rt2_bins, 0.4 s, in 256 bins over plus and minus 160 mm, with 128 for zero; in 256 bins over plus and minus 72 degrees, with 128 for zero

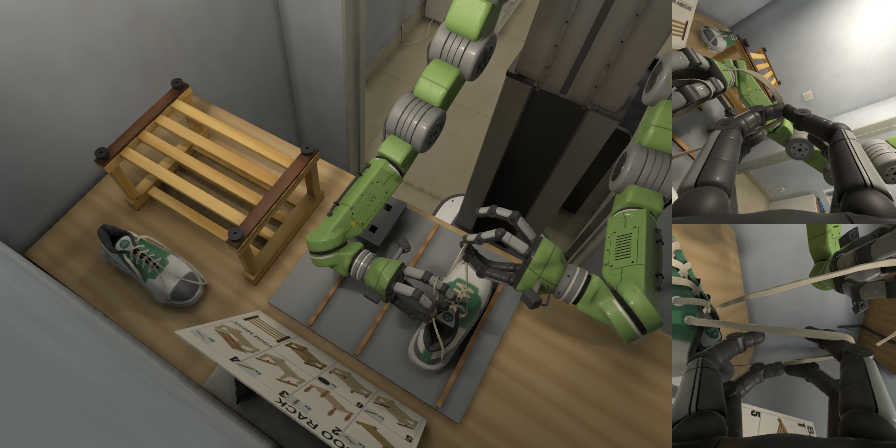R 549 20 183, -1 100 5, 0 -5 100, 40, tips 18 -27 140, 18 29 147, -18 8 132, -18 -7 132. L 457 7 304, 3 -100 -5, -43 -5 90, 0, tips 18 3 143, 18 -8 144, -18 -31 146, -18 38 146. Base. Camera 878 60 1024, -38 -31 -87, -57 82 -4

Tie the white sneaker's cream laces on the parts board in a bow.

0 128 128 128 128 128 128 170 128 128 128 128 128 128 128 128 128 128 128 128 120 124 120 123 88 127 255 128 128 128 128 128 128 128 128 128 128 128 128 128 128 128
